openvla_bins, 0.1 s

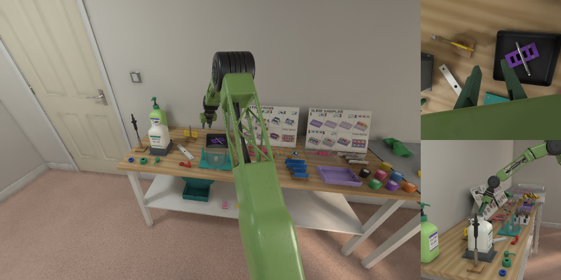R -30 -94 1194, -14 57 81, 95 -16 27, 40. Base. Head -12 33. Camera 718, 0 -84 -54

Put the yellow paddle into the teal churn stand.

112 122 129 124 134 130 97 128 128 128 128 128
